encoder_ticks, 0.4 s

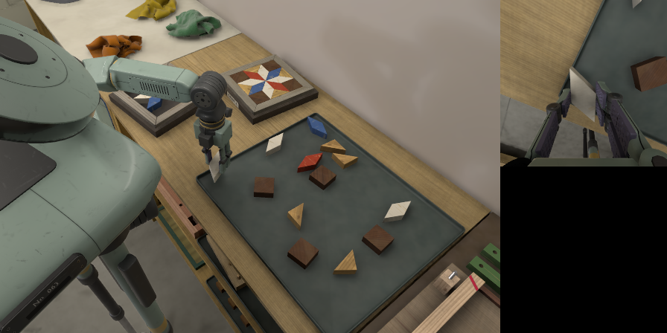R joints -68 108 64 139 59 92 -83, 500 -41 83, 0 0 -100, 12 -99 0, 38. Torso joints 610. Base. Camera -35 -512 882, 54 36 -76, 55 -83 -1
1276,3282,2774,3627,2715,3096,1106,38,610,0,0,2048

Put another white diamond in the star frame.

1168,3233,2774,3523,2753,3184,1244,0,610,0,0,2048
